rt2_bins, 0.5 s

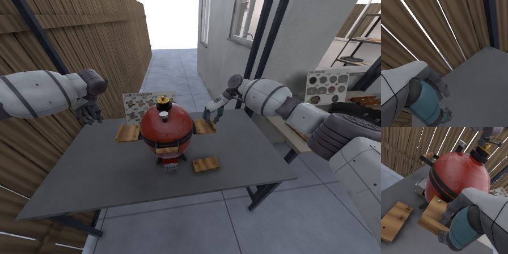R 812 8 235, -2 1 -100, -35 94 2, 8, tips 21 44 153, 32 72 154, 8 72 154. L 629 651 287, 2 -2 -100, 25 -97 3, 26, tips 22 -35 153, 33 -81 154, 9 -82 154. Base. Head 12 41. Camera 190 17 727, 74 15 -66, 20 -98 0

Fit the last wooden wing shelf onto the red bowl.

0 128 128 126 128 128 128 255 126 122 131 129 131 130 128 130 130 128 128 128 128 128 128 199 128 128 128 128 128 128 128 128 128 128 128 128 128 128
